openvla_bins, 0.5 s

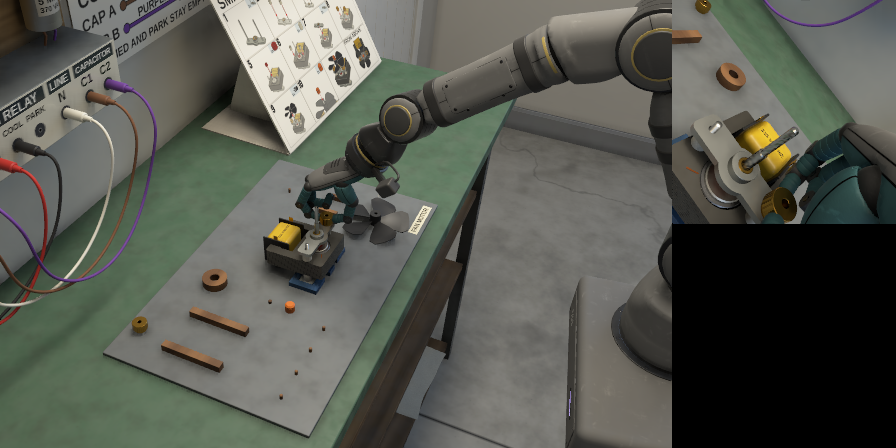R -15 -4 1073, -3 78 62, -97 -17 17, 7, tips 15 24 90, 15 52 92, 5 36 59. Base. Camera 1608, 3 -77 -63

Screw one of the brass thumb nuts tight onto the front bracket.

128 128 128 126 178 169 0 128 128 128 128 128 128 128 128 126 128 128 128
